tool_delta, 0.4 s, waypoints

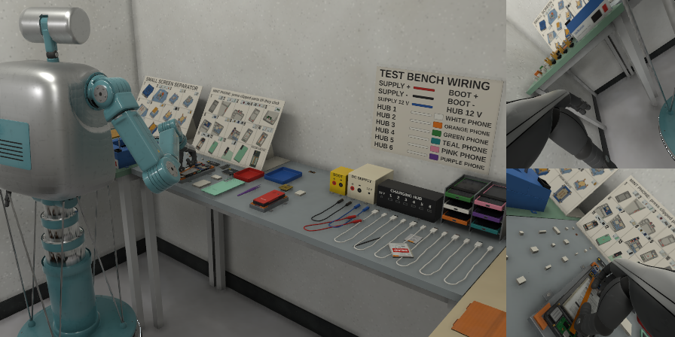R -266 720 1885, 0 100 1, 51 -1 86, 19, tips 17 23 106, 17 70 108, 6 44 75. L -931 823 1856, 0 100 0, -44 0 -90, 96, tips 15 12 123, 21 -106 124, 4 -106 125. Base. Camera 1543, 0 36 93, 100 1 0

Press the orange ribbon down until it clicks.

R500500506500500500499t500500501i500500500m500500500 L500500500500500501500 B501501500
